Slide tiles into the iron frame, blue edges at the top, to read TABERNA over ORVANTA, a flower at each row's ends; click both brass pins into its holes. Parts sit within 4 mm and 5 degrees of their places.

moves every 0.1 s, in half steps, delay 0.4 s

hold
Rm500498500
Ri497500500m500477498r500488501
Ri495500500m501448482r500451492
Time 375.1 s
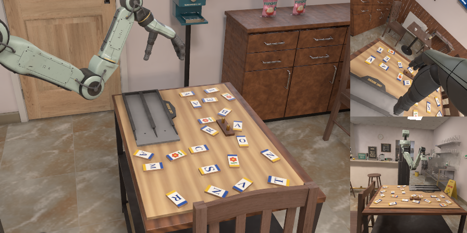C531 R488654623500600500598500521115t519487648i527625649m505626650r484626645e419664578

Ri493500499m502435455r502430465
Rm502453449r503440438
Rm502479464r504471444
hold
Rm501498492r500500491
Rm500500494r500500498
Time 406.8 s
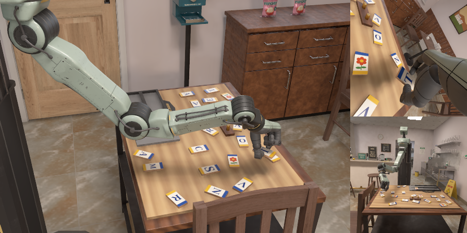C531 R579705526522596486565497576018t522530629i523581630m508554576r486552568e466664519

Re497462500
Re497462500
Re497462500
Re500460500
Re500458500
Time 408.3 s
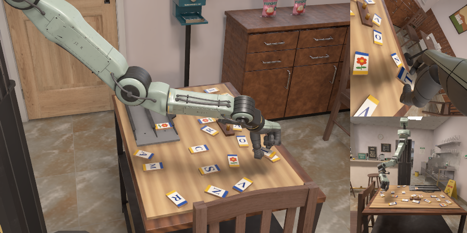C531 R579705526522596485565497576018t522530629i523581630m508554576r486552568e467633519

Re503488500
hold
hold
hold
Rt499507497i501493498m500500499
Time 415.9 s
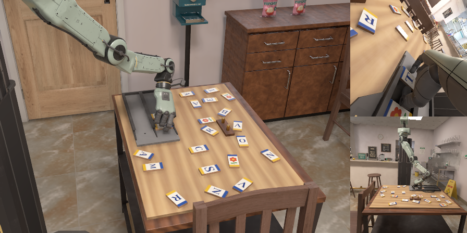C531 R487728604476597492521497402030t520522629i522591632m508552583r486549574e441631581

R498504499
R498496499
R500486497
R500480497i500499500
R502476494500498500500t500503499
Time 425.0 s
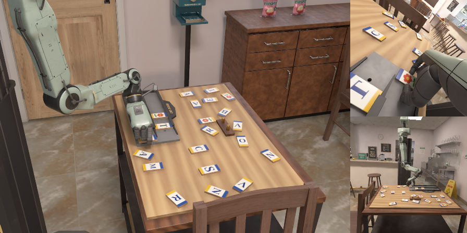C531 R471729580508600501524499403018t523530629i523581630m508554576r486551568e404657541

R486506554
R487506549
R492506531
hold
hold
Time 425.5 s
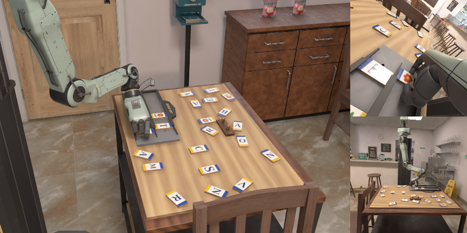C531 R468729595509600500524498403018t523530628i523582630m508554576r486551568e409655551

hold
R500500500
hold
Rt499505498m500500499
hold
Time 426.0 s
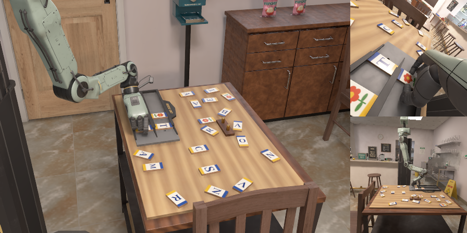C531 R467729599508600501524499403018t523530628i523582630m508554576r486551568e410654554

Rt499504498i501493498
R500502500t500502499i501497499
R500504500t501500500i500500501m500500501
Rt501499500i500501500
Rt500498500
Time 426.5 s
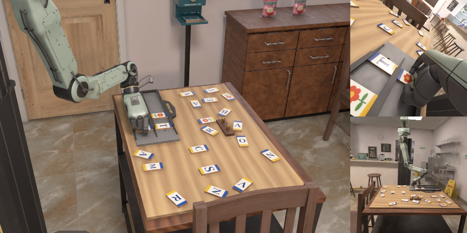C531 R467729599508600501524499403018t522530628i523582630m508554575r486551568e410654554

Ri500501500
Rt500497500i499502500
Rt500493501i499507500m500499502r500499502
Rt498490504i498510503m500499506r500498506
Rt498490504i498510503m500500507r500499506
Rt498492504i499508503m500500507r500499507
R498508499t498494503i499506502m500500507r500499506
Rt498495503r500499505
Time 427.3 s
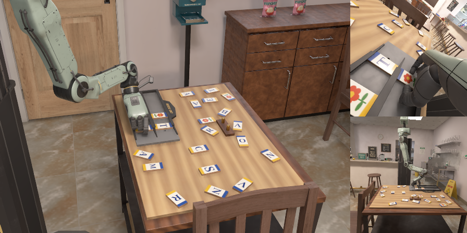C531 R467729599508600501524499403025t523525628i522586630m508553577r486551569e410654554

Rm500500504
R498508499t499495503i499502501
R498502499t500495503i500501501r500500501
R498494499i500499501
R500484500i500497500
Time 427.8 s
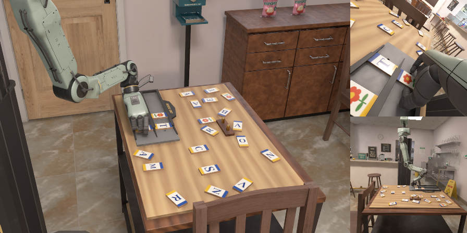C531 R467728599508600501524499403033t520521631i521594632m508553588r486549578e410654554

R503476500t500499500i500496499
R518470496498492499500t501504498
R541464490498484499500t501505497
R572470485500474500500
R601480479500462500500
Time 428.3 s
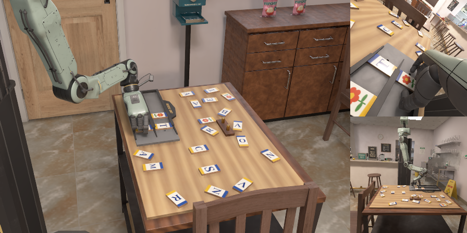C531 R467726599508600501524499403038t520516634i521593633m508553590r486549580e409654553

R615488477500456500500
R621490476501454498500
R621488476502454497500
R621488476501454496500
R624488476500454497500
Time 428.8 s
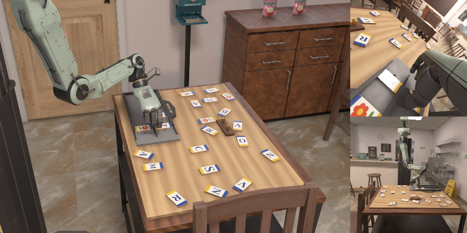C531 R486718595507600502547499412031t521521631i521591633m508553590r486549580e412655550

R624490476500454497500
R622490477502454497500
R622490477502454497500
R624488476502454497500
R624488476502454497500
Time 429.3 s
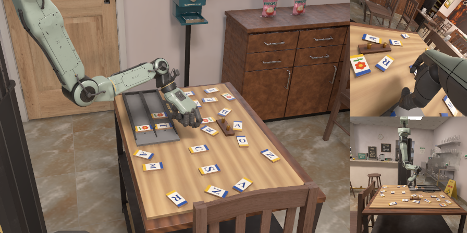C531 R519715589504600505580500441031t521521631i521591633m508553590r486549580e423653548

R614488479501456498500
R603490480501462498500
R585490485502468497500
R560492489502478497500
R535494493502488497500
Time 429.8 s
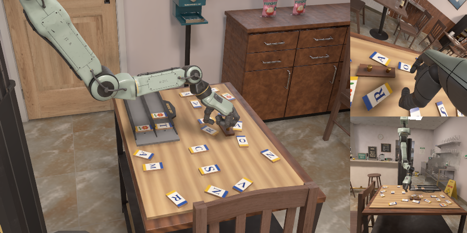C531 R553713582501600507598500481031t521521631i521591633m508553590r486549580e445644547

R515498496
hold
R499500502500500500500
hold
hold
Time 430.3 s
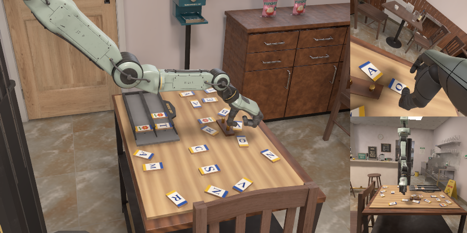C531 R570711579500600508600499503031t521521631i521591633m508553590r486549580e459634546

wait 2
R500508500e500510500
R500524500e500526500
R500540500e500538500
R502544501e500540500
R502538501e500542500
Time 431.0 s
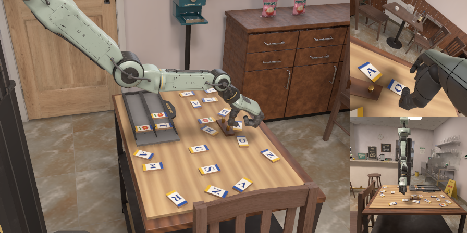C531 R570711579501600508600499503031t521521631i521591633m508553590r486549580e459635546

R500526500e498532499
hold
hold
hold
hold
